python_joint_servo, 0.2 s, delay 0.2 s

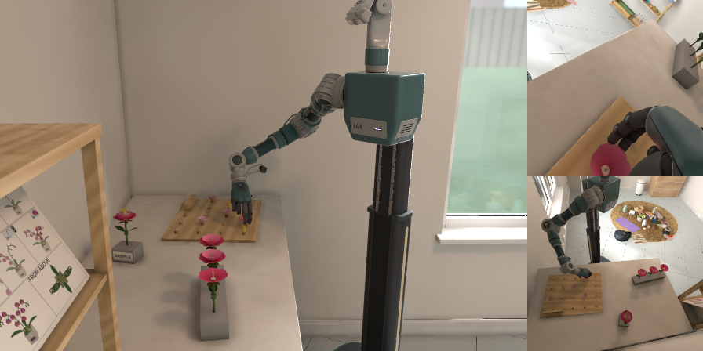R joints -47 47 29 89 100 -64 -96, 213 -451 45, 0 0 -100, 55 84 0, 57, tips 15 11 124, 24 83 126, 7 83 125, -10 40 66, -21 39 59. Torso joints 847. Base. Camera 1376 856 727, -67 -69 -28, -72 69 0
arm.servo_j([-0.821, 0.821, 0.503, 1.559, 1.752, -1.121, -1.674])
arm.gripper.move(0.057)
arm.move_thumb(0.015, 0.011, 0.124)
arm.move_index(0.024, 0.083, 0.126)
arm.move_middle(0.007, 0.083, 0.125)
arm.move_ring(-0.010, 0.040, 0.066)
arm.move_little(-0.021, 0.039, 0.059)
torso.move(0.847)
base.move(0.000, 0.000, 0.000)

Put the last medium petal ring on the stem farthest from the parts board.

arm.gripper.move(0.033)
arm.move_thumb(0.015, 0.018, 0.124)
arm.move_index(0.023, 0.075, 0.126)
arm.move_middle(0.007, 0.075, 0.126)
arm.move_little(-0.021, 0.039, 0.060)
